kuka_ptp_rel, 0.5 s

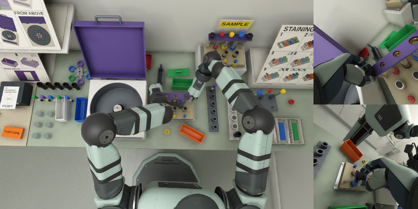R joints 120 4 29 64 6 -88 -139, 503 -82 140, -1 1 -100, -88 47 1, 22, tips 12 21 104, 22 56 106, 6 57 105, -8 36 47. L joints 137 9 49 114 58 3 19, 500 87 140, -1 2 -100, -98 -21 0, 22, tips 12 -21 105, 21 -55 107, 5 -56 105, -9 -36 47. Torso joints 667. Base. Camera 228 81 1036, 25 1 -97, 4 -100 0

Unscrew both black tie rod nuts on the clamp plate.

R: PTP_REL {A1 3.65, A2 23.99, A3 17.06, A4 27.72, A5 14.47, A6 44.47, A7 39.45}
R: GRIP(33.1)
R: SET_thumb({thumb_x 0.4, thumb_y -5.6, thumb_z 0.3})
R: SET_index({index_x -1.6, index_y 7.5, index_z 0.0})
R: SET_middle({middle_x 0.2, middle_y 6.7, middle_z 0.8})
R: SET_ring({ring_x 0.0, ring_y -1.6, ring_z 5.7})
L: PTP_REL {A1 -2.52, A2 20.41, A3 -7.14, A4 -3.52, A5 -32.69, A6 -13.95, A7 -71.67}
L: GRIP(36.3)
L: SET_thumb({thumb_x 1.3, thumb_y 5.6, thumb_z 0.1})
L: SET_index({index_x -0.6, index_y -9.5, index_z -1.1})
L: SET_middle({middle_x -0.1, middle_y -9.4, middle_z 0.0})
L: SET_ring({ring_x 0.0, ring_y 1.0, ring_z 4.1})
